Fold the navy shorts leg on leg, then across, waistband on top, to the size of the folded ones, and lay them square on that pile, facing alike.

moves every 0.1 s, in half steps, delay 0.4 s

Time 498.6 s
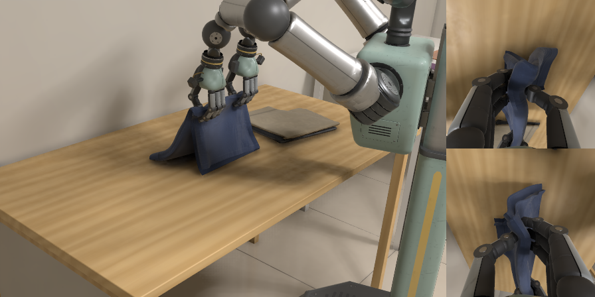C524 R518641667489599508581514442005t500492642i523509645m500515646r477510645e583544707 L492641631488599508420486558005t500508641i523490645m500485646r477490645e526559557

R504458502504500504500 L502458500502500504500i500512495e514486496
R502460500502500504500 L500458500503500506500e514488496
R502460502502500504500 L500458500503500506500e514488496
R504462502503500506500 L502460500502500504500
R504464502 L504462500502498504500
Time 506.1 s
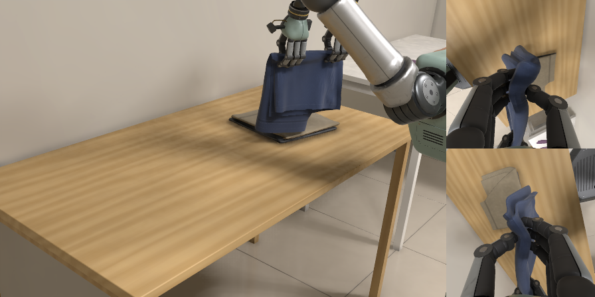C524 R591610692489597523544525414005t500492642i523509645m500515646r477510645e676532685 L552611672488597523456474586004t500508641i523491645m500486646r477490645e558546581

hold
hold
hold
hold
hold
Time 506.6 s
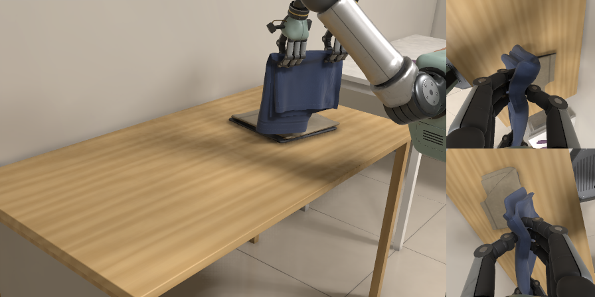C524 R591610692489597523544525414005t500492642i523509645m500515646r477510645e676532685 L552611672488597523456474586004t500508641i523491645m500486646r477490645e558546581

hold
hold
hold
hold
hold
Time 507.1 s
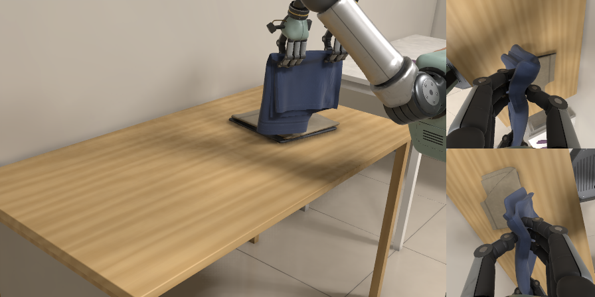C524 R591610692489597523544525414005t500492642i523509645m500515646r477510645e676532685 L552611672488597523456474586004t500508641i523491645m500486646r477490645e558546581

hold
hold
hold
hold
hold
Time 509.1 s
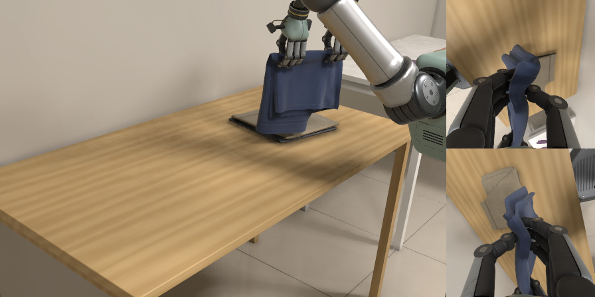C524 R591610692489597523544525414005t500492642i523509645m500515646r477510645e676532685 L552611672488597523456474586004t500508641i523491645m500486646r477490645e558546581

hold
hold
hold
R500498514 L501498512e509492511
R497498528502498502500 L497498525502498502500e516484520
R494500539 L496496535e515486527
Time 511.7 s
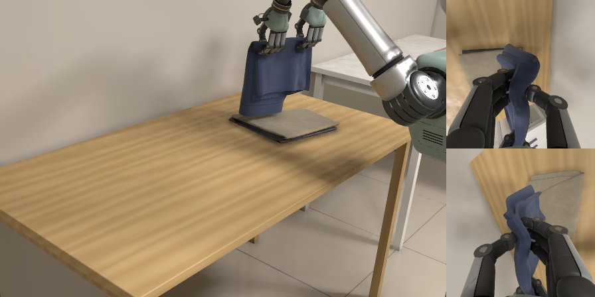C524 R575612742478593530553537424005t500492642i523509645m500515646r477509645e665545699 L539612716478593531448462576004t500508642i523490645m500486646r477491645e569549619

R482502540504496504500e469538507 L486502536504496504500
R484502538504496504500 L485504532504496502500
R486504536504498504500 L487504530504496502500
R486502534504498504500 L487502530504496504500
R485502530504496504500 L489504525504496504500e520526536
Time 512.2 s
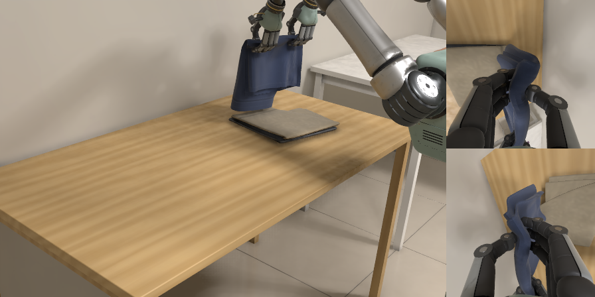C524 R569613757474591533555541428005t500492642i523509645m500515646r477509645e658554702 L534613730474591533445458572004t500508642i523490645m500486646r477491645e574554632

R487502528 L488504523e522524532
R488504523502498502500 L488504521502498502500e522526532
R490502521504498502500 L490502517502496502500
R494500517504498502500 L493500513504496502500
R499500508502498502500 L497500506
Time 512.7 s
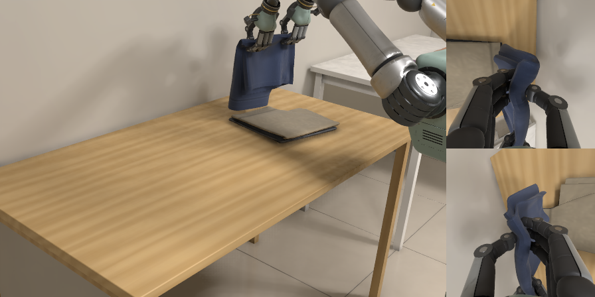C524 R564614766471589534557545431005t500492642i523509645m500515646r477509645e651561702 L530615738471589534443455569004t500508642i523490645m500486646r477491645e579560641

hold
L504498496500500502500
hold
hold
hold
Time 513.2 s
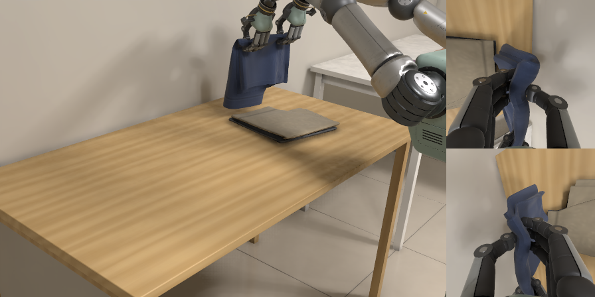C524 R561616772470589535558546433005t500492642i523509645m500515646r477509645e646568701 L527616743470588536442453567004t500508642i523490645m500486646r477491645e583565647

R506498495 L501498494
hold
R506498495
L503498494
hold
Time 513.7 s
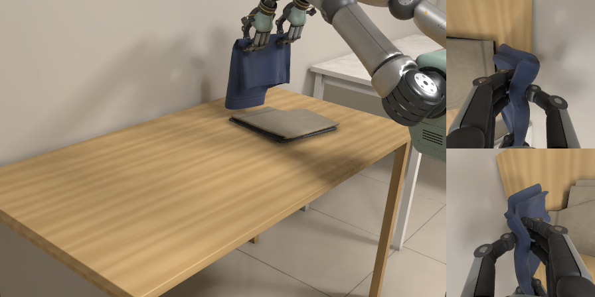C524 R561616772470588536558547433005t500492642i523509645m500515646r477509645e646568701 L528616743469588536443453567004t500508642i523490645m500486646r477491645e583565647

hold
hold
hold
hold
hold
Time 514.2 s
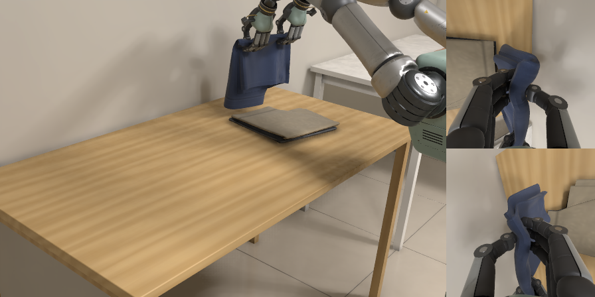C524 R561616771470588536558547433005t500492642i523509645m500515646r477509645e646567701 L528616743469588536443453567004t500508642i523490645m500486646r477491645e583565646

hold
hold
hold
hold
hold
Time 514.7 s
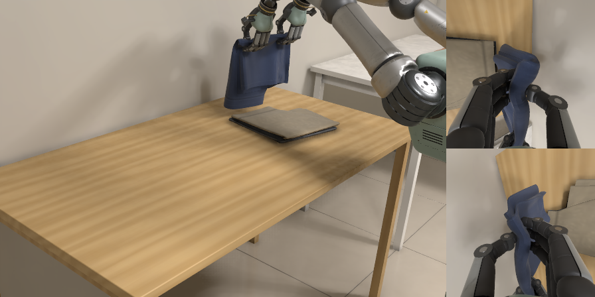C524 R561616771470588536558547433005t500492642i523509645m500515646r477509645e646567701 L528616743469588536443453567004t500508642i523490645m500486646r477491645e583565646

hold
hold
hold
hold
hold
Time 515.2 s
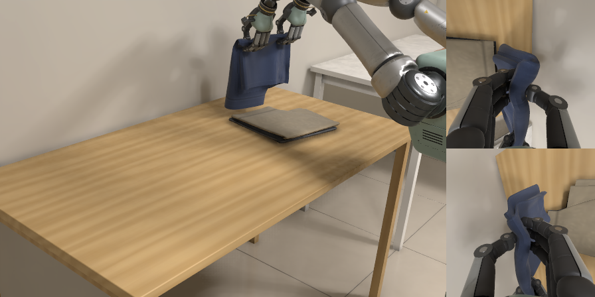C524 R561616771470588536558547433005t500492642i523509645m500515646r477509645e646567701 L528616743469588536443453567004t500508642i523490645m500486646r477491645e583565646

hold
R509508489500502502500 L505508487502500502500
R514518482502502504500 L508516479504500502500e465492474
R516520480504500504500e539490540 L512518477504500502500e463498474
R514516484504500504500e530502537 L512518483502500502500e470502479
R513518489502500504500e523502528 L513518487502500502500t500479488e474504485
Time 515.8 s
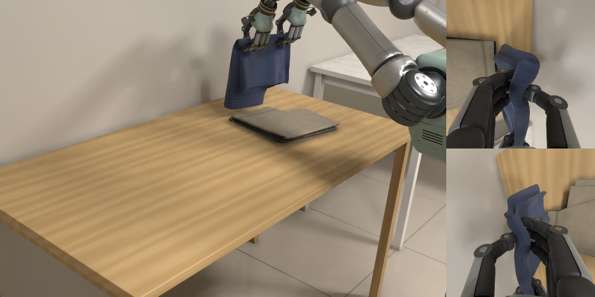C524 R561616771470588536558547433005t500492642i523509645m500515646r477509645e646567701 L528616743469588536443453567004t500508642i523490645m500486646r477491645e583565646

R513518489 L513518487502500502500e476506484
R513518487502500502500 L512518485502500504500
R513516487 L510514485
R515520486502500504500 L512518485504500502500
R514522484502500504500 L512522485504500502500
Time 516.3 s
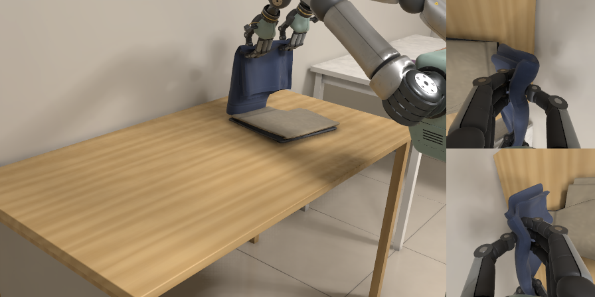C524 R563621768467586538556550434005t500492642i523509645m500515646r477509645e656563710 L530621739468587538443450566004t500508642i523490645m500486646r477491645e574562638

R513524487502500504500 L512524485502500502500
R513524487 L512524485502500502500
R513524487502500502500 L512524485504500502500
R513524487504500502500 L512524485504500504500
R514526484504500504500 L512524485
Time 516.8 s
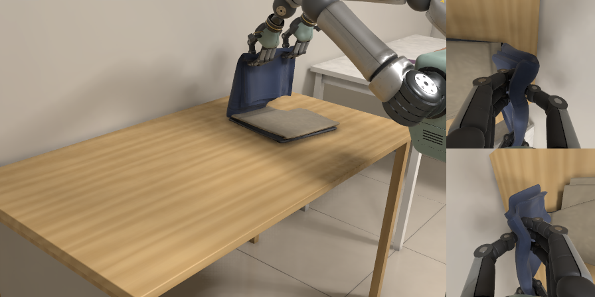C524 R566627764466585540555553435005t500492642i523509645m500514646r477509645e664563716 L533627736466585540445447564004t500508642i523490645m500486646r477491645e567561632

R515524486 L513522487502500502500
R513524487502500502500 L513524487502500502500
R513524487502500504500 L512524485502500504500
R516526482502500504500 L514524480504500504500
R518524480504500504500 L518524478504500504500
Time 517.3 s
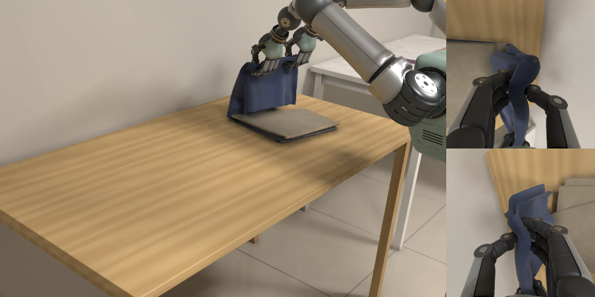C524 R569634761464583543554556437005t500492642i523509645m500514646r477509645e669564720 L535634732464583542446445563004t500508642i523491645m500486646r477491645e562562628

R520524478504500504500 L520526478504500504500
R520526478504500504500 L520526478506500503500
R518526480505500506500 L518526478506500503500
R518526478505500506500m500484494 L518526478504500504500
R516522482i500490496 L516520482
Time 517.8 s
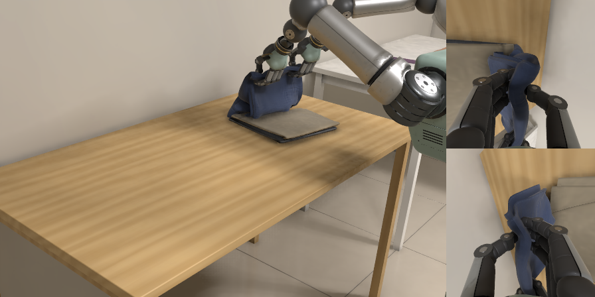C524 R573642757461581545552559438005t500492642i523509645m500514646r477509645e673566724 L539642728461581545448441561004t500508642i523491645m500486646r477491645e559564624

R513514487502500502500 L510512485502500502500
R511510489 L509510487502500502500
R511510489502500502500t500522487 L509510487502500502500
hold
hold
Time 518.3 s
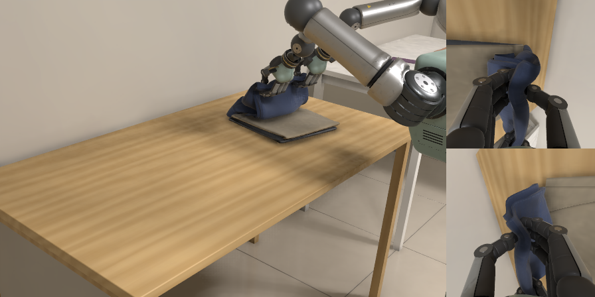C524 R577649751458577548550563441004t500492642i523508644m500514646r477509645e676568726 L544649723459578548449437559004t500508642i523491645m500486646r477491645e555566621

Rm500484494 L502498498
hold
hold
hold
R504500498 L504498498
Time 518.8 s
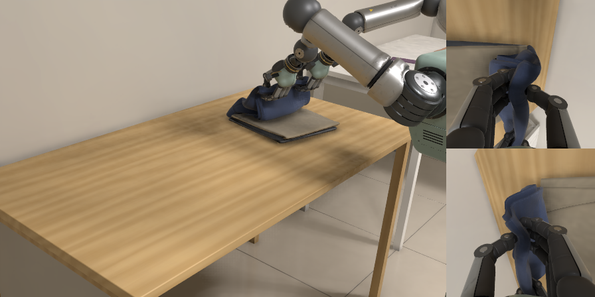C524 R579651749458576549549565442004t500492642i523507644m500514646r477509645e677568727 L545651721458577549450436558004t500508642i523491645m500486646r477491645e555566620

R509506491502500500500 L509506491502500502500
R516512484504500502500 L516514484502500504500
R520516480504500504500 L518516478504500504500e500502500
R522518478504500504500e500502502 L519516476504500504500
R520518478504500504500 L519516476504500504500
R520518478504500504500 L519520476504500504500
R520518478504500504500 L518520478504500504500
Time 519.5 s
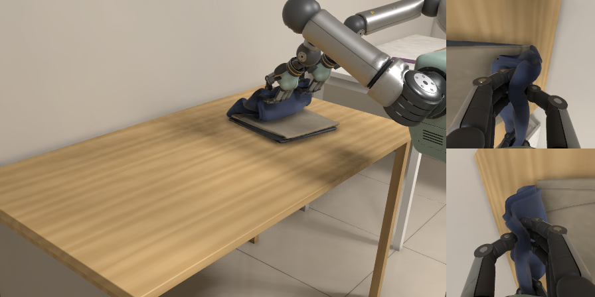C524 R580653748458576550549565443004t500492642i523507644m500514646r477509645e677568727 L547653719457576549451435558004t500508642i523491645m500486646r477491645e554567620

R520518478504502504500 L518518478504500504500
R520520478504502504500 L519518476504500504500
R520518480504500504500 L518518478504500504500
R518516482502500504500 L516516480504500504500
R516516482502500504500 L516516480504500504500
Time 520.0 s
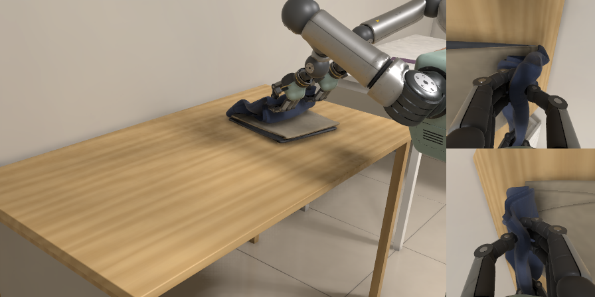C524 R586658742455572553547570446004t500492642i523507644m500514646r477509645e678569728 L552659713455572553453430555004t500508642i523491645m500486646r477491645e554567620

R516516482504500504500 L516514480504500504500
R516514482504500504500 L514514482
R516514482504500504500 L516514482502500502500
R516516482e485506496 L516516480504500504500
R516516482502500502500e485504494 L516516480504500504500
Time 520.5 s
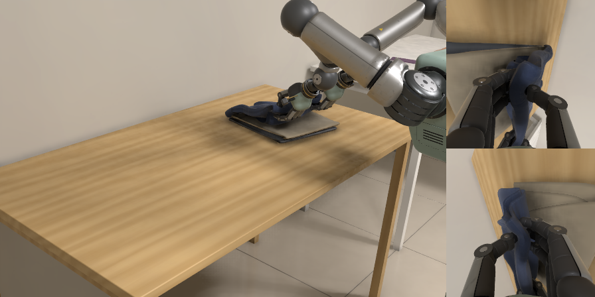C524 R590663737453569555545573448004t500492642i523507644m500514646r477509645e676571728 L556663708453568556456427552004t500508642i523491645m500486646r477491645e553569621

R514514484504500504500 L514514482504500504500
R512512485 L512510485
R511508489 L509508487e507502511
R509506491502500502500 L509506489
R509506491 L509506491502500502500
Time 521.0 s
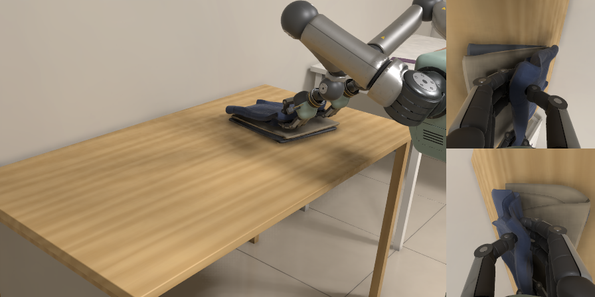C524 R594668732451565558543576451004t500492642i523507644m500514646r477509645e673572727 L561668703451565558458424549004t500508642i523491645m500486646r477491645e554571624

R509506491 L509506489
R509506491 L509506489
L505506491
hold
L502504496
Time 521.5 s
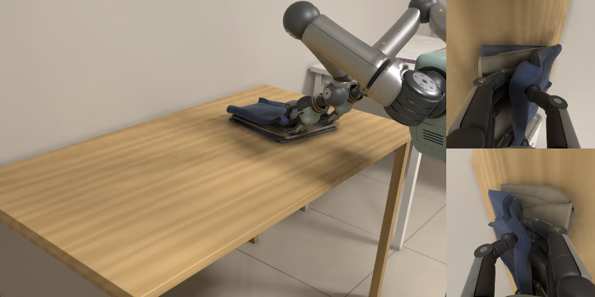C524 R596671729450563559542577452004t500492642i523507644m500514646r477508645e670574727 L563670701450563559459422548004t500508642i523491645m500486646r477491645e556572627

Lm500516493
hold
R502498498500502502500t500519490i500493497m500486495r500491497 Lt500482490i500509497m500514495r500509497
R500496498t500509496i500498499m500491497r500497499 L502502496t500492496i500503499m500508497r500504499
R500494500t500494502i500507502m500501500r500506502 L502500496498500500500t500506502i500494502m500498500r500494502
R500492502t500490502i500508502m500502500r500507501 L500498496498500498500t500509503i500494502
R500492500498500498500t500489502i500509502m500502500r500507501 L500496498498500498500t500510503i500492502m500496500r500493501
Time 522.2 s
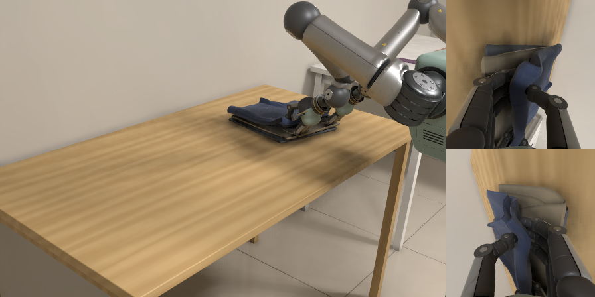C524 R597671728450563559542577452004t500492642i523507644m500514646r477508644e669574726 L563671700450563559459422548004t500508642i523491645m500487646r477491645e556572628

R498492498t500490502i500507501m500502500r500506501 L500494500t500509502i500493501m500495500r500494501
R498492500t500494501m500502500 L500494502t500507501i500493500m500494500r500493500
R498492502498500498500t500497500i500501500r500502500 L500494502498500498500t500503500i500494500m500495500r500494500
R500492502t500497500i500503500m500504500r500503500 L500494502t500502500i500493500m500494500r500494500
R500492500i500502500m500503500 L500494502r500495500
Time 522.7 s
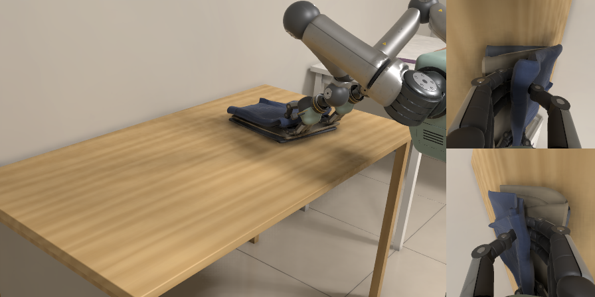C524 R597670729450564559541577451013t500485644i523514646m500516646r477515646e670574726 L563670700450564558458423549012t500516644i523486646m500486646r477486646e556572627

R498492500t500497500i500504500m500504500r500503500 L500494502500500498500t500503500i500492500m500496500r500493500
R498492500498500498500i500502500m500502500 L498492500m500499500r500494500
R498494500t500497500i500503500m500503500r500503500 L498492500t500504500i500493500m500498500
R498494502r500502500 L500494502498500500500i500496500m500499500r500501500
R500494502t500497500i500503500m500503500r500503500 L500494502t500504500i500499500m500497500r500501500
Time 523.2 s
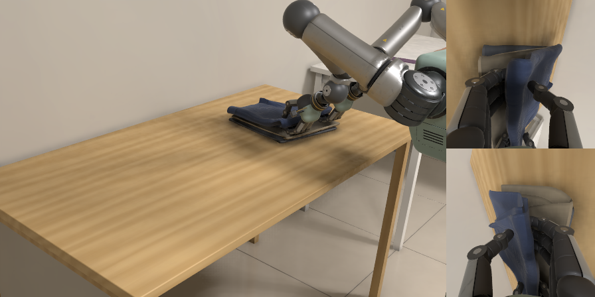C524 R596669729451565558542576450022t500479645i523519647m500519647r477519647e671573727 L563669700451566557458425550024t500521645i523479647m500479646r477479647e555571626

R500492500498500498500 L498494502498500498500i500502500m500498500
R500492500t500497500i500503500m500503500r500503500 L498494500t500504500i500501500m500496500r500498500
R500494500i500502500m500501500r500501500 L500492500i500501500m500498500
R502496498498500498500t500497500i500503500m500503500r500503500 L502494498498500498500t500503500i500499500m500497500r500497500
R504496496496500496500i500501500m500501500r500501500 L504496496496500496500m500499500r500499500
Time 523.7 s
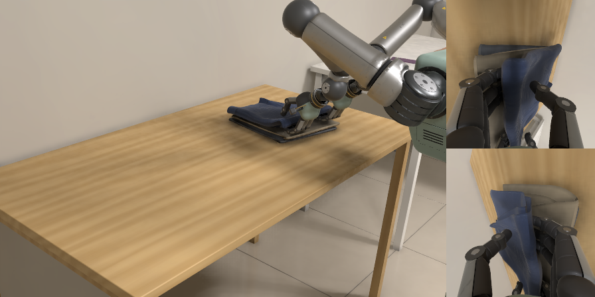C524 R595667730452566557543575449031t500475645i523523647m500523647r477523647e673572727 L562668701451567556457426551032t500526645i523471647m500475647r477474647e555570625

R505496493493500495500t500497500i500503500m500503500r500503500 L505498493493500495500t500503500i500498500m500497500r500498500
R507498493493500495500i500501500m500501500r500501500 L507498493493500495500i500499500m500499500r500499500
R507498493493500495500t500497500i500503500m500503500r500503500 L507498493495500494500t500503500i500497500m500497500r500497500
R507498491495500494500t500498500i500501500m500501500r500501500 L507498493495500494500i500499500m500499500r500499500
R505498491495500494500t500497500i500503500m500503500r500503500 L505498491493500495500t500503500i500497500m500497500r500497500
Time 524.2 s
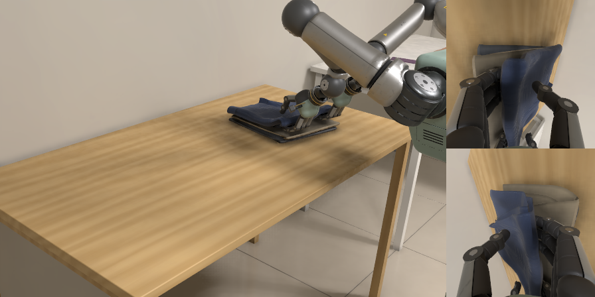C524 R596666730453569555544573447037t500472645i523527647m500527647r477527647e674571727 L562667701453569555455428553040t500530645i523472647m500472647r477471647e554569623

R505498491493500495500t500498500i500501500m500501500r500501500 L505498491493500495500t500502500i500499500m500499500r500499500
R505498493493500495500t500497500i500503500m500503500r500503500 L507498493494500497500t500503500i500497500m500497500r500497500
R508498495494500497500t500498500i500501500m500501500r500501500 L508498495494500497500t500502500i500499500m500499500r500499500
R508500495494500497500t500497500i500503500m500503500r500503500 L507498493493500495500t500503500i500497500m500497500r500497500
R507500493495500494500t500499500i500501500m500501500r500501500 L505500493495500494500t500501500i500499500m500499500r500499500
